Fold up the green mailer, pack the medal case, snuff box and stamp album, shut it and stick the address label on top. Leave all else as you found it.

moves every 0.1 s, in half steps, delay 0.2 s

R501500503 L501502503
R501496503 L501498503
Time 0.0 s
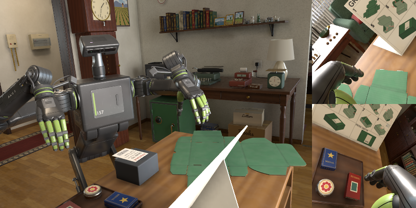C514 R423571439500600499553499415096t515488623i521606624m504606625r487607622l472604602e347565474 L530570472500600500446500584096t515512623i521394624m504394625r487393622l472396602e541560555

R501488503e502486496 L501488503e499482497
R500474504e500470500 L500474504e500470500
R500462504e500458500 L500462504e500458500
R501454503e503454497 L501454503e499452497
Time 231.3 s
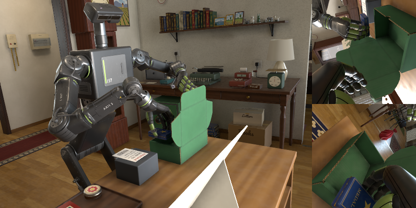C514 R506590492522594475560507580051t515513624i521579625m504578625r487578621l473575609e416574475 L549567557571547448559500581057t515490624i521417625m504418625r488417622l473415609e527554675

R565510577
R560522575
R549536568502500501500
R533552546
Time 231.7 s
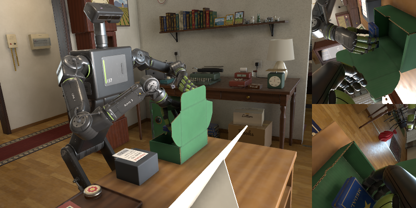C514 R521591509522594475560507580051t515513624i521579625m504578625r487578621l473575609e433576482 L549567557571547448559500581057t515490624i521417625m504418625r488417622l473415609e527554675

R514564523501500498500
R503568508
R497562501
R496556498
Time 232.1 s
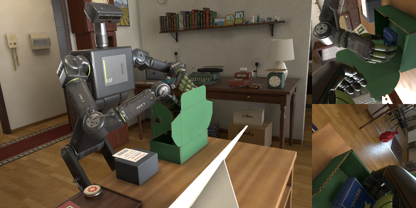C514 R529602520521595476560507580051t515513624i521579625m504578625r487578621l473575609e439580490 L549567558571547448559500581057t515490624i521417625m504418625r488417622l473415609e527554675

R498550499
R497530501
hold
hold
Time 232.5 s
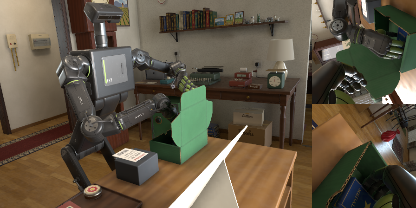C514 R529614520522595476560507580051t515513624i521579625m504578625r487578621l473575609e436584492 L549567557571547448559500581057t515490624i521417625m504418625r488417622l473415609e527554675

R498502499
hold
Rt500510499i499495499m500497499r500499500
R496502498t500501500i500501500m500500501r500501500
R497500497t500498500i500502500m500502500r500502500l500502500
R497500497t500496500i500504500m500504500r500504500l500505500
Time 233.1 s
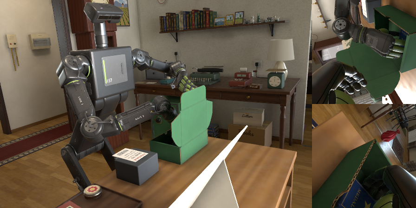C514 R529616520522595476560506580051t515512624i521579625m504578625r487578621l473575609e435584492 L549567557571547448559500581057t515490624i521417625m504418625r488417622l473415609e527554675

R495500496t500491500i500510500m500511499r500511500l500513500
Rt500481500i500520500m500521500r500521500l500521496
R497490497505500504500t500485500m500517500e507498503
R498474495512500512500
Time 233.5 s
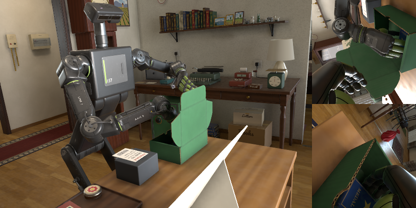C514 R529615519522595476560506580062t515507624i521584625m504584625r487583622l473582609e435584492 L549567557571547448559500581057t515490624i521417625m504418625r488417622l473415609e527554675

R500456496519502517500
R500444494524502521500l500501500
R497434492525500523500
R489422489522500520500l500502499
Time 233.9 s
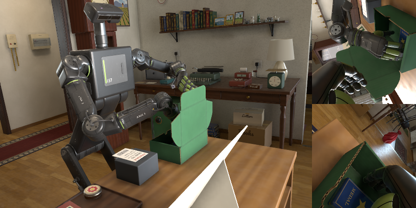C514 R528610519515598484560504580094t515492624i521601625m504601625r487601621l473598605e438582492 L549567557571547448559500581057t515490624i521417625m504418625r488417622l473415609e527554675

R469428476514500512500
R438452457
R421474439502504501500l499502499
R421488426502506501500l499502499
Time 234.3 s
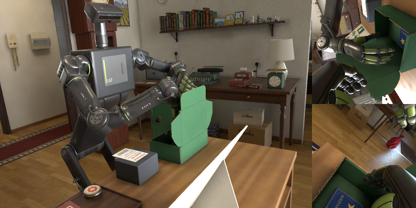C514 R525594516501600499560500580094t515492624i521601625m504601625r487601621l473599605e444575488 L549567557571547448559500581057t515490624i521417625m504418625r488417622l473415609e527554675

R431496417499508502500
R439498414499510502500
R442498411500510500500
R443498409500512500500
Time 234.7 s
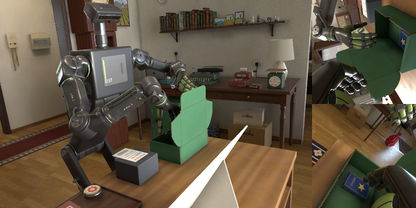C514 R509590501501600500563500578094t515492624i521601625m504601625r487601621l473599605e429575479 L548566557571547448559500581057t515490624i521417625m504418625r488417622l473415609e527553675

R440500410499512502500
R437502413499512502500
R433502416500512500500
R427502420500512500500
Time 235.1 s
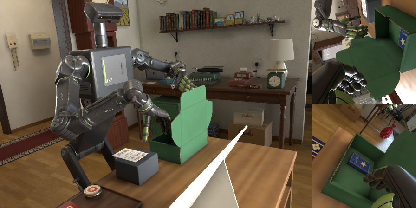C514 R497590481500600500570500572094t515492624i521601625m504601625r487601621l473599605e415572473 L549567557571547448559500581057t515490624i521417625m504418625r488417622l473415609e527553675

R423502425500514500500
R422504428500514500500
R421506430499514502500
R420506432499514502500
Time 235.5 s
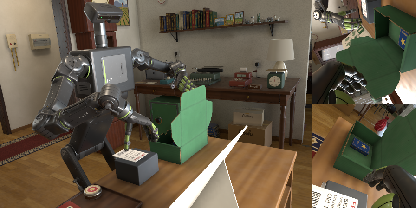C514 R481590464501600500576499565094t515492624i521601625m504601625r487601621l472599605e400568471 L548567557571547448559500581057t515490624i521417625m504418625r488417622l473415609e527553675

R419506429500512500500
R421508430500508500500
R424520433499506502500
R430540438
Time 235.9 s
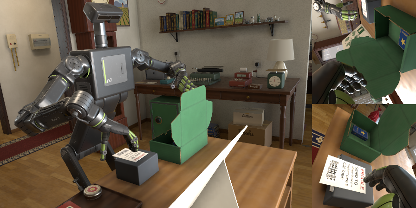C514 R463591448501600501583499556094t515492624i521601625m504601625r487601621l472599605e385564470 L548566557571547448559500581057t515490624i521417625m504418625r488417622l473415609e527553675

R443554450
R459556463
R475542477 L499502502
R488520493
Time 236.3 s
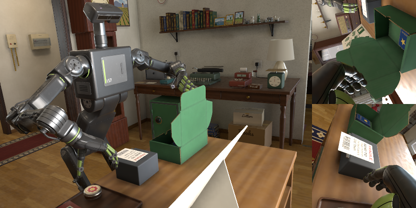C514 R448598435500600501584499554094t515492624i521601625m504601625r487601621l472599605e380561471 L548566557571547448559500581057t515490624i521417625m504418625r488417622l473415609e527554675

R497504501
R501500503498500499500
hold
R499500502
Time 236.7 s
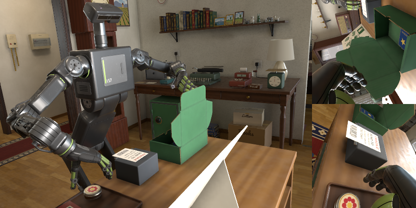C514 R445604431500600501584500554094t515492624i521601625m504601625r487601621l472599605e380562472 L548567557571547448559500581057t515490624i521417625m504418625r488417622l473415609e527554675

R498512506t500511500i500488500m500488500r500487500l500489504
R497532512
R498548514t500510500i500489500m500488500r500488500l500488503
R498552510t500509500i500489500m500488500r500488500l499490500
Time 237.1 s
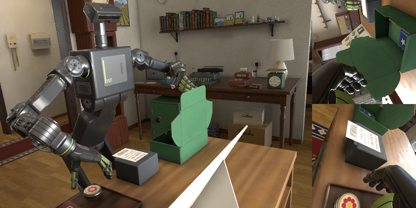C514 R445605432500600500584500554088t515495625i521598626m504598625r487597622l473596606e379563472 L548567557571547448559500581057t515490624i521417625m504418625r488417622l473415609e527554675

R498540504t500511500i500488500m500488500r500488500l499494499
Rt500509500i500489500m500489500r500495500
Rt500509500i500495500m500495500r500496500
Rt500502500i500498500m500500499r500496500l500497500
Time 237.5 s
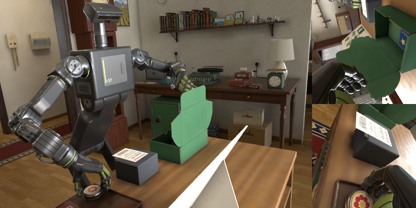C514 R445614433500600500584500554056t515509625i521581626m504581626r487580622l473578610e379566474 L548567557571547448559500581057t515490624i521417625m504418625r488417622l473415609e527554675

R499502502t500511499i500495499m500498499l500497500
Rt501518497i499491498m500495498
Rt501519497i499490498
Rt501521497i499487498m500492499r500497500l500497500
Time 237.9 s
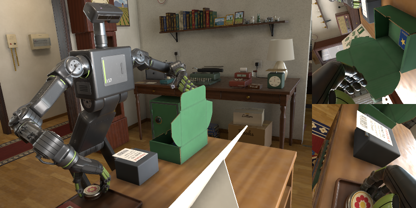C514 R445615433500600500584500554053t515511625i521579626m504579625r487575622l473576610e379566474 L548567557571547448559500581057t515490624i521417625m504418625r488417622l473415609e527554675

Ri500486498m500491499
hold
Rr500499500
hold
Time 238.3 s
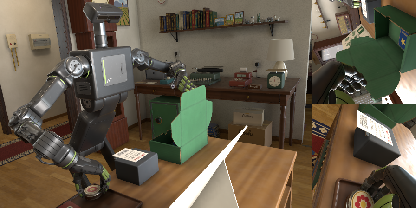C514 R445615433500600500584500554051t515513624i521578625m504578625r487572622l473574609e379566474 L548567557571547448559500581057t515490624i521417625m504418625r488417622l473415609e527554675

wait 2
R500470500
R501436503
R511414511500496500500
R522412524500490500500
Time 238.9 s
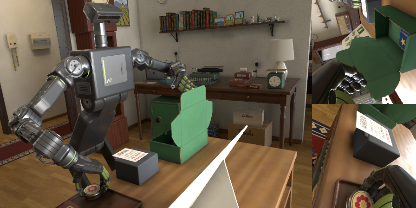C514 R445612433500600500584500554051t515512625i521578625m504578626r487571621l473573609e379566474 L548567557571547448559500581057t515490624i521417625m504418625r488417622l473415609e527554675

R545426543500484500500
R562450559500480500500
R574474568500478500500
R578488572502478501500
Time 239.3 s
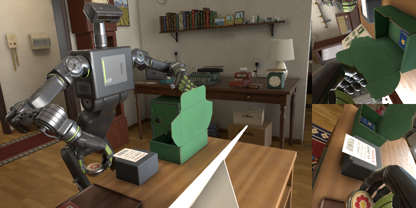C514 R450594438500600500580500560051t515512625i521578625m504578626r487571621l473573609e380561471 L548566557571547448559500581057t515490624i521417625m504418625r488417622l473415609e527554675

R582494573500480500500
R580496573500482500500
R578496574501484498500
R578496574501486498500
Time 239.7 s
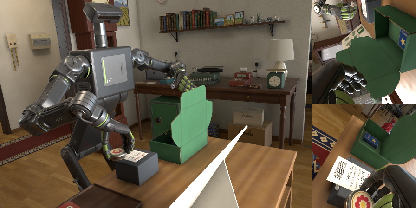C514 R468590453500600500569500572051t515512625i521578625m504578626r487571621l473573609e393565469 L548567557571547448559500581057t515490624i521417625m504418625r488417622l473415609e527554675

R577498575500490500500
R576500577500494500500
R573502578501496498500
R571502579
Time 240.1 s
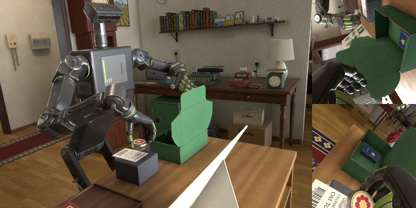C514 R485590469499600500561500579051t515512625i521578625m504578626r487571621l473573609e408569471 L548567557571547448559500581057t515490624i521417625m504418625r488417622l473415609e527554675

R566504582
R563510583
R561520582
R556532578
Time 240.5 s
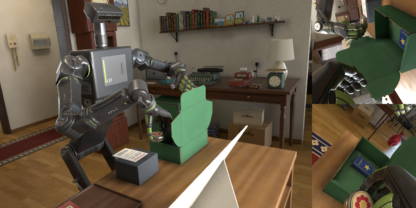C514 R501590486500600500560500580051t515512625i521578625m504578626r487571621l473573609e422572475 L549567557571547448559500581057t515490624i521417625m504418625r488417622l473415609e527554675

R540552556
R521568533
R507572514
R501564503
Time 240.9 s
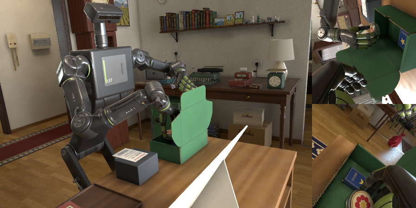C514 R514597502500600500560500580051t515512625i521578625m504578626r487571621l473573609e432576482 L549567557571547448559500581057t515490624i521417625m504418625r488417622l473415609e527554675

R496560498
R496552500
R497532501
hold
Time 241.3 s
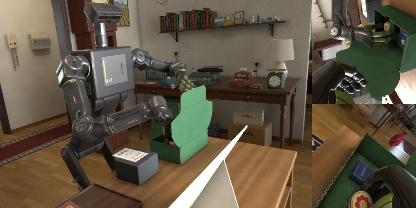C514 R515611504500600500560500580051t515512625i521578625m504578626r487571621l473573609e430581486 L549567557571547448559500581057t515490624i521417625m504418625r488417622l473415609e527554675

hold
Rt501516498i499490499m501494499
Rt500505500i500497500m500498500
R498502499t500499500i500501500m500501500r500501500l500501500
Rt500497500i500503500m500503500r500504500l500504500
Rt500496500i500505500m500505500r500506500l500506500
Rt500485499i500517499m500517499r500523500l500521497
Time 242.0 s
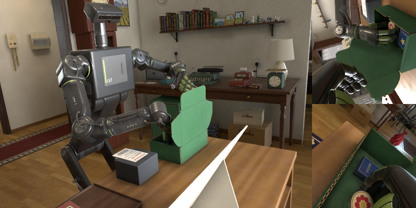C514 R515615504500600500560500580053t515511625i522579625m504579626r487571621l473573609e430582487 L549567557571547448559500581057t515490624i521417625m504418625r488417622l473415609e527554675

Rt500484500i500519500m500519500r500523500l500523495
Rr500519500
Rt500496500m500507500
Ri499500500
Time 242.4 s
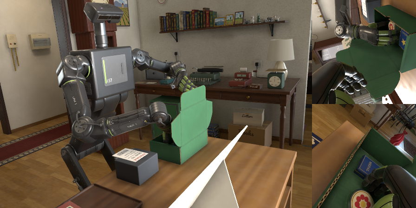C514 R515615504500600500560500580083t515497625i522595625m504594626r487592622l472593607e430582487 L549567557571547448559500581057t515490624i521417625m504418625r488417622l473415609e527554675

Rm500501499
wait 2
R498500499
R498494499
R498476499
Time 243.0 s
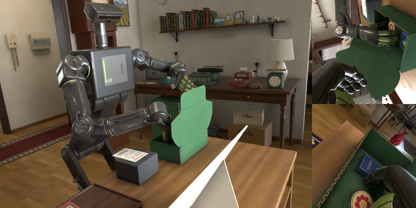C514 R515615504500600500560500580092t515493625i521600625m504600625r487600622l473600605e430582487 L549567557571547448559500581057t515490624i521417625m504418625r488417622l473415609e527554675

R498452499
R498426499
R493410495
R475420472
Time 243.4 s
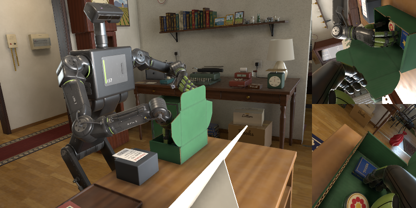C514 R515610504500600500560500580092t515493625i521600625m504600625r487600622l473600605e431580485 L549567557571547448559500581057t515490624i521417625m504418625r488417622l473415609e527554675

R454444444
R440468425
R434484418
R435494417
